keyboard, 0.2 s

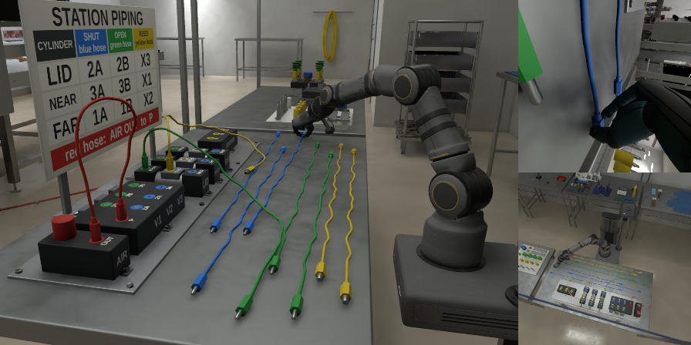R 151 352 1475, 20 71 68, -97 5 23, 1, tips 13 31 104, 13 52 105, 5 37 60. Base. Camera 357, 0 31 95, 100 0 0

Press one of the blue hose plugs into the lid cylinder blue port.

> x1 middle 0 0 -1
